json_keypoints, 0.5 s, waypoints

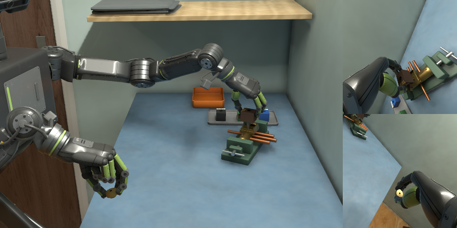R 484 -268 163, 31 -3 -95, 88 38 27, 16, tips 14 31 124, 23 59 125, 6 63 126, -10 43 56, -22 42 51. L 705 301 126, 11 34 -93, -98 20 -4, 38, tips 15 -20 124, 24 -73 125, 6 -73 125, -10 -40 60, -21 -40 54. Base. Camera 833 -921 653, -28 87 -40, 96 29 -3
{"right": {"points": [447.8, -264.6, 277.1, 468.7, -275.2, 158.0, 500.2, -261.6, 167.7], "thumb": [14.1, 30.6, 124.3], "index": [23.3, 59.4, 125.4], "middle": [6.4, 63.1, 126.1], "ring": [-9.9, 42.5, 55.7], "little": [-21.9, 41.8, 50.8]}, "left": {"points": [692.3, 259.9, 238.4, 676.8, 306.8, 125.3, 733.8, 295.4, 127.7], "thumb": [15.3, -20.1, 124.1], "index": [23.7, -73.2, 125.3], "middle": [5.7, -73.4, 125.3], "ring": [-9.6, -40.3, 59.7], "little": [-21.1, -39.9, 54.2]}, "base": [0.0, 0.0, 0.000]}

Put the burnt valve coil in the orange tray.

{"right": {"points": [448.0, -264.7, 276.9, 475.6, -272.3, 160.0, 493.5, -264.6, 165.4], "thumb": [15.5, 44.1, 120.7], "index": [22.4, 54.5, 123.7], "middle": [6.3, 55.6, 123.5], "ring": [-10.0, 42.5, 55.9], "little": [-21.5, 41.7, 50.9]}, "left": {"points": [692.7, 259.4, 267.8, 684.2, 304.8, 154.9, 726.9, 296.2, 156.7], "thumb": [17.2, -47.2, 116.5], "index": [22.7, -59.1, 122.1], "middle": [5.7, -59.3, 120.9], "ring": [-10.1, -41.6, 56.5], "little": [-21.2, -41.2, 51.8]}}
